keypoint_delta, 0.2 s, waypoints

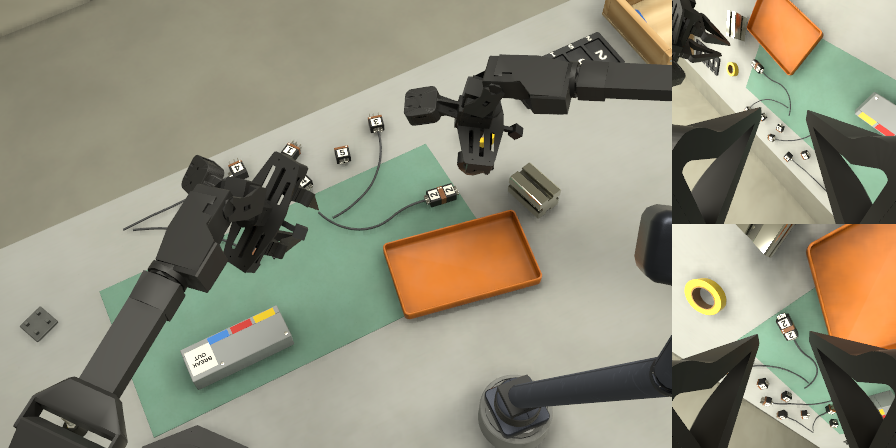R 108 1104 759, -13 99 6, -11 5 -99, 46. L -130 978 585, 38 84 38, -51 53 -68, 41. Camera 1227, -8 86 51, 100 9 0

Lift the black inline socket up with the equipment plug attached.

R494517504486500498505501497 L490495474512491515498489510
